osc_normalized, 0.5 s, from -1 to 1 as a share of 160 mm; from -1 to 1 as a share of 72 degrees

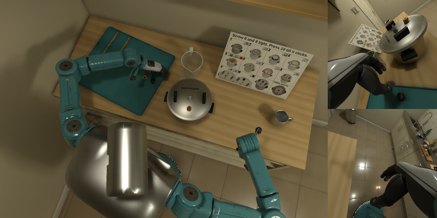R 330 -382 237, 14 27 -95, -41 -86 -30, 66, tips 15 7 124, 21 88 125, 4 88 125. L 504 198 170, 0 0 -100, -62 79 0, 43, tips 15 -18 124, 24 -76 125, 7 -76 126. Base. Camera 60 -190 1395, 23 19 -95, 51 -86 -5

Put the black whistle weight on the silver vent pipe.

[0.000, 0.000, 0.000, 0.000, 0.000, 0.000, -0.37, 0.000, 0.000, 0.000, 0.000, 0.000, 0.000, 0.000, 0.000, 0.000, 0.083, 0.241, -0.360, -0.004, -0.002, 0.199, 0.10, 0.000, 0.000, 0.000, 0.000, 0.000, 0.000, 0.000, 0.000, 0.000, 0.000, 0.000, 0.000]
